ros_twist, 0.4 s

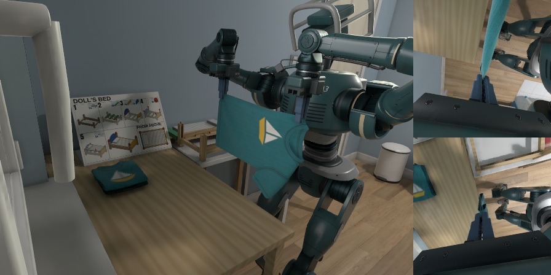R 294 -236 1112, 0 0 -100, -100 0 0, 4. L 292 114 1111, 0 0 -100, -100 -1 0, 4. Base. Camera 952 547 1312, -56 -75 -35, -81 59 5

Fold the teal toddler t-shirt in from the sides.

right_twist: {linear: {x: 0.000, y: 0.000, z: 0.000}, angular: {x: 0.00, y: 0.00, z: 0.00}}
right_gripper: {position: 0.000}
left_twist: {linear: {x: 0.000, y: 0.000, z: 0.000}, angular: {x: 0.00, y: 0.00, z: 0.00}}
left_gripper: {position: 0.001}
cmd_vel: {linear: {x: 0.000, y: 0.000}, angular: {z: 0.000}}
